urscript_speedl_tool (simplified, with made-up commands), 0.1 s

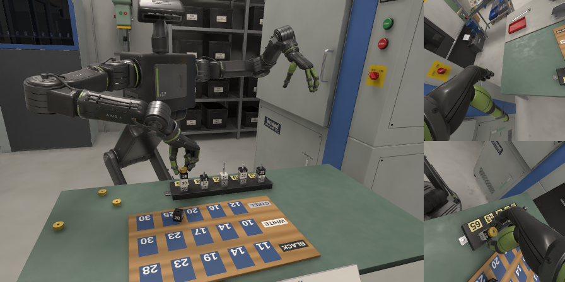R -83 378 766, 0 100 -1, 66 1 75, 31, tips 15 23 124, 24 70 125, 6 69 125, -10 40 66, -22 40 59. L 353 144 1060, 0 100 0, -71 0 70, 96, tips 15 12 123, 21 -106 124, 4 -106 125, -13 -107 122, -28 -104 102. Base. Camera 480, 1 34 94, 100 -3 0

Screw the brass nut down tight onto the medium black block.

right: speedl(in_tool([0.000, 0.000, 0.000, -0.01, -0.01, -2.10]), a=5)
right: rq_move(190)
right: set_thumb([0.001, 0.016, 0.000])
right: set_index([0.000, 0.000, 0.000])
right: set_middle([0.000, -0.021, 0.001])
right: set_ring([0.000, 0.000, 0.000])
right: set_little([0.000, 0.000, 0.000])
left: speedl(in_tool([0.000, 0.000, 0.000, 0.00, 0.00, 0.00]), a=5)
left: rq_move(0)
left: set_thumb([0.000, 0.000, 0.000])
left: set_index([0.000, 0.000, 0.000])
left: set_middle([0.000, 0.000, 0.000])
left: set_ring([0.000, 0.000, 0.000])
left: set_little([0.000, 0.000, 0.000])
set_base([0.000, 0.000, 0.00])
